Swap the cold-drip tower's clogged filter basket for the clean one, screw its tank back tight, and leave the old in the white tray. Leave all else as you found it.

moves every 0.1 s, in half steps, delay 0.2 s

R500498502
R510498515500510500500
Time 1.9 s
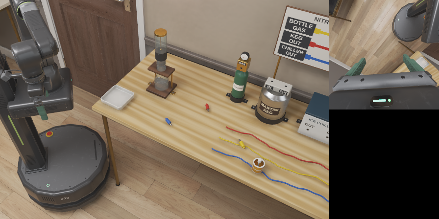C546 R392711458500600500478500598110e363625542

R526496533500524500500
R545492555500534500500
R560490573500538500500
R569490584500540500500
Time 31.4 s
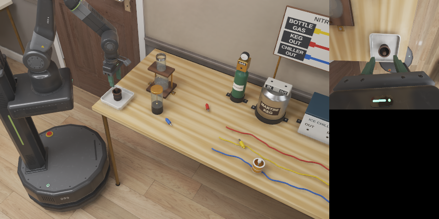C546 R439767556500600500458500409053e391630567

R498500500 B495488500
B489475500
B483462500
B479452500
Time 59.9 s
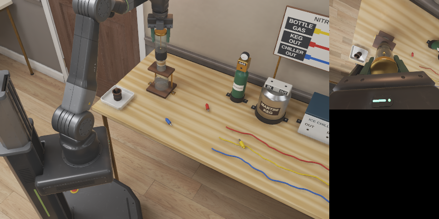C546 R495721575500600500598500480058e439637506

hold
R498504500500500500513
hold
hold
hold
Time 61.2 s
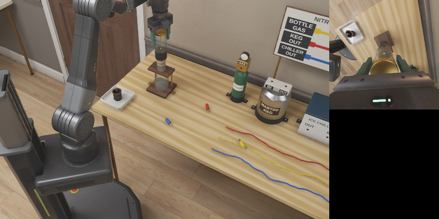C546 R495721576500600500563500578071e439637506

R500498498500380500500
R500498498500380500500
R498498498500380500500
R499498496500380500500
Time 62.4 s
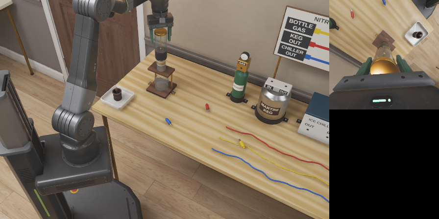C546 R495721576500600500410500457071e439637506

R500498498500406500460
R500498498500454500460
R498498498500488500460
hold
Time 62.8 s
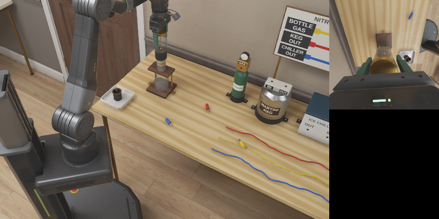C546 R495721576500600500454500411071e439637506

R500498498500500500460
R499498496500500500490
R499498496500528500490
R499498496500574500490
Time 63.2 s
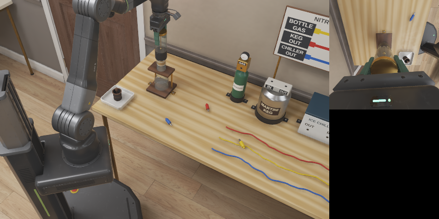C546 R495721576500600500454500411057e439637506

R498500496500608500500
R498500496500620500500
R498500496500622500500
R498500496500620500500
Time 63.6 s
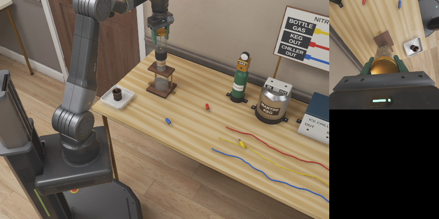C546 R495721576500600500408500461057e439637506

R498500496500620500500
R498500496500622500500
R497500494500622500500
R497500494500620500500
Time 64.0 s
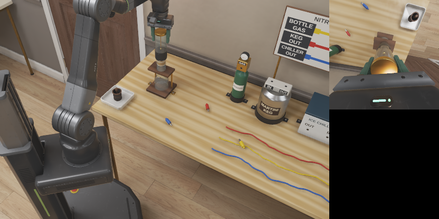C546 R495721576500600500412500548057e439637506

R496498497500620500500
R496498497500622500500
R496498497500622500500
R496498497500622500500
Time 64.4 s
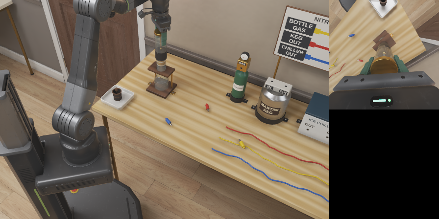C546 R495721576500600500482500598057e439637506

R496498497498620500500
R496498497498620500500
R496498499498622500500
R496498499498622500500
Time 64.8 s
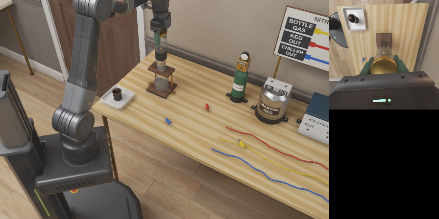C546 R495721575500600500566500575057e439637506

R496498499498620500500
R496498499500620500500
R496498499500594500513
R496498499500546500500
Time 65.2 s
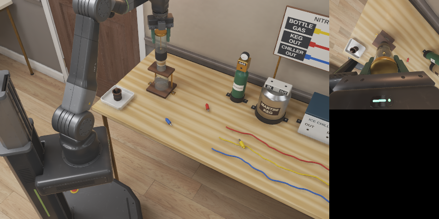C546 R495721575500600500600500495057e439637506

hold
R498498498500502500500
hold
hold
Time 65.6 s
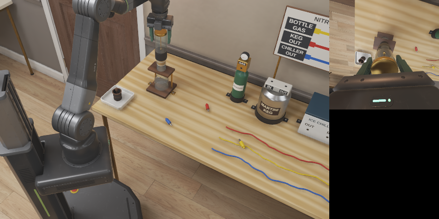C546 R495721576500600500597500475070e439637506

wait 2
R498498498500454500500
R498498498500408500500
R498498498500390500500
R500500498500388500500
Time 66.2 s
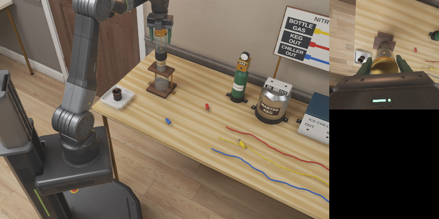C546 R495721576500600500600500498070e439637506

R500500498500388500500
R500498498500390500500
R498498496500390500500
R498498496500388500500
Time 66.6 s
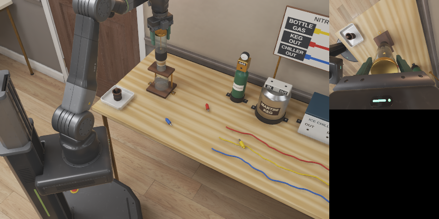C546 R495721576500600500569500572070e439637506

R500498498500388500500
R500498498500390500500
R500498498500390500500
R498498498500388500500
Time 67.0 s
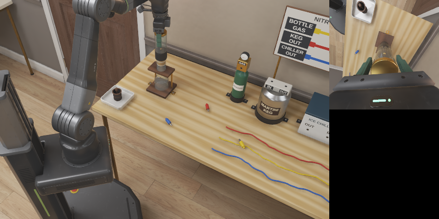C546 R495721576500600500493500600070e439637506

R498498498500388500500
R499498496500390500500
R499498496500390500500
R500498498500388500500
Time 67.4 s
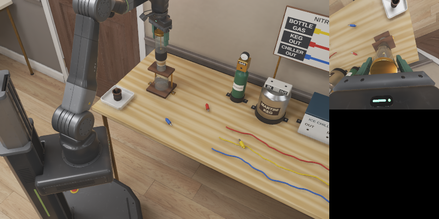C546 R495721576500600500422500562070e439637506

R498498498500388500500
R498500498500390500500
R498498496500390500500
R500498498500396500460
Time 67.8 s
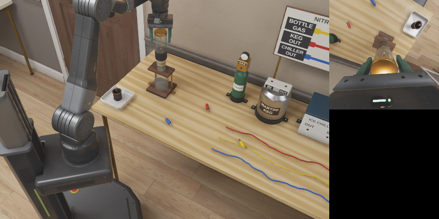C546 R495721576500600500401500484070e439637506

R500498498500434500460
R500498498500476500460
hold
hold
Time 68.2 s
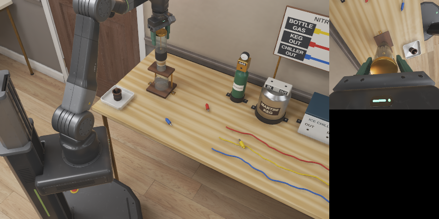C546 R495721576500600499427499431070e439637506

R498498496502500500490
R498498496502508500490
R498498496500550500490
R498500496500594500500
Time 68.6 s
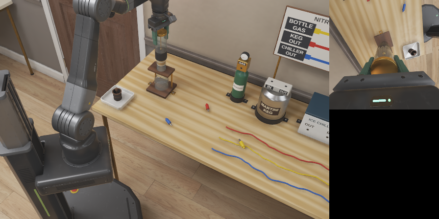C546 R495721576500600500427500431058e439637506

R498500496500616500500
R498500496500620500500
R498500496500620498500
R498500496500620498500
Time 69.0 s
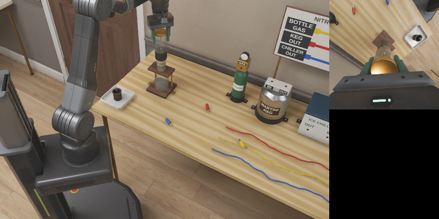C546 R495721576500600500400500492058e439637506

R498500496500622500500
R498500496500622500500
R498500496500620500500
R496500497498620500500
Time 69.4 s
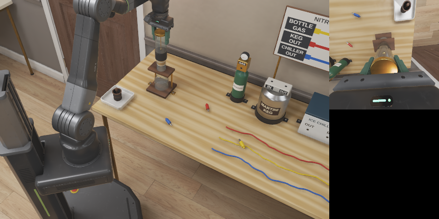C546 R495721576500600500431500573058e439637506

R496500497498620500500
R496500497498620500500
R496500497498620500500
R496500497498620500500
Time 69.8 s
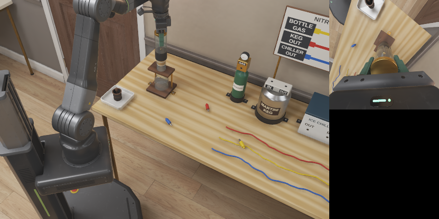C546 R495721576500600500513500599058e439637506

R496498497498620500500
R496498499500618500500
R496498499500610500500
R498498498500602500500
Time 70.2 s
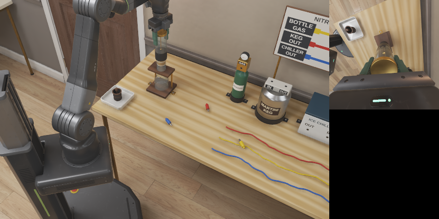C546 R495722575500600500585500553058e439637506

R498498496500592500500
R498498496502576500500
R498498496502548500500
hold
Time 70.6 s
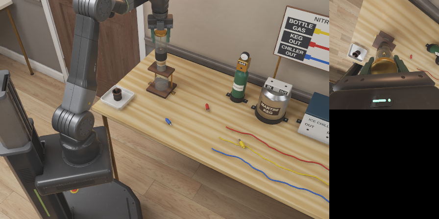C546 R495722576500600500599500490058e439637506

hold
R495498495498504500528
hold
hold
hold
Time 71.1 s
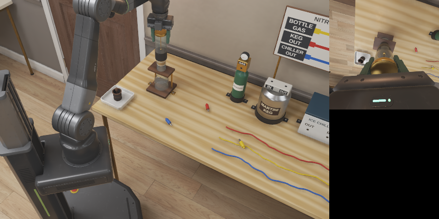C546 R495722576500600500597500477057e439637506

hold
R500498500500502500500
R500494500
R500476498
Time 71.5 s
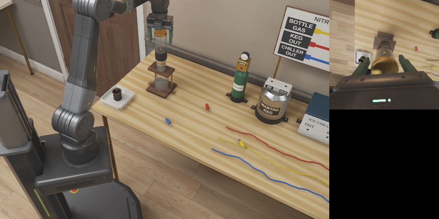C546 R495722575500600500597500475085e439637506

R499452496
R498422496500498500500
R495406495500498500525
R483412478500498500500
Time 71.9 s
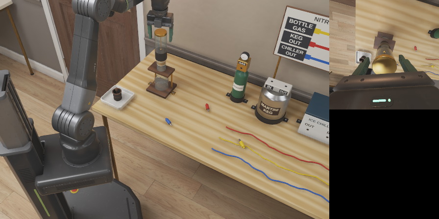C546 R495715575500600500597500475085e438636504

R468430456500498500500
R451454436500498500500
R442476427500498500500
R450488438500498500500
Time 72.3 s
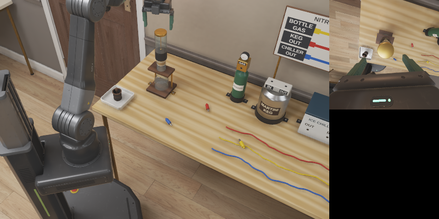C546 R490698570500600500597500477110e432630494

R464492456500498500500
R483498478
hold
R500500498
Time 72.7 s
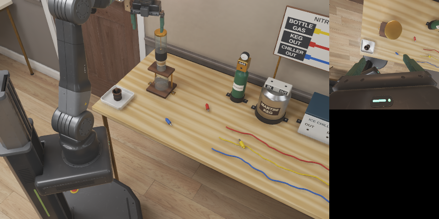C546 R481695558500600500598500478110e426626484

hold
hold
hold
hold
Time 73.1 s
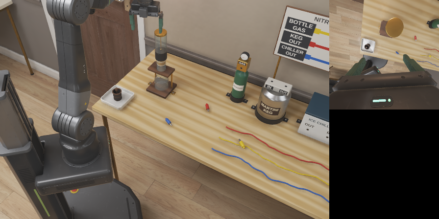C546 R480695558500600500598500478110e426626484

hold
hold
hold
hold
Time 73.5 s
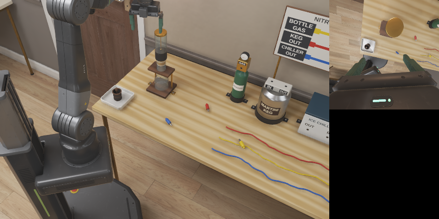C546 R480695558500600500598500478110e426626484

hold
hold
hold
hold
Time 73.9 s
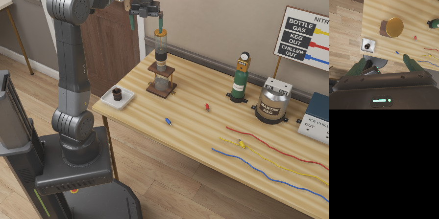C546 R480695558500600500598500478110e426626484

done
